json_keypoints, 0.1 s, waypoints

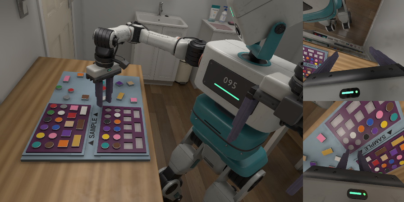R 423 -323 64, 0 1 -100, 95 31 0, 35. L 320 220 264, 0 0 -100, 0 100 0, 128. Base. Camera 690 287 562, -53 -62 -58, -82 55 15
{"right": {"points": [422.7, -323.9, 184.5, 396.8, -331.6, 64.4, 448.6, -314.5, 64.6]}, "left": {"points": [320.1, 219.8, 384.1, 320.1, 293.7, 264.0, 320.1, 145.7, 264.1]}, "base": [0.0, 0.0, 0.000]}

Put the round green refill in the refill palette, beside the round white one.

{"right": {"points": [456.1, -386.9, 187.0, 430.1, -394.9, 67.0, 482.1, -378.4, 67.0]}, "left": {"points": [320.4, 219.4, 384.2, 320.4, 293.3, 264.2, 320.4, 145.3, 264.3]}, "base": [-0.4, 0.0, 0.000]}
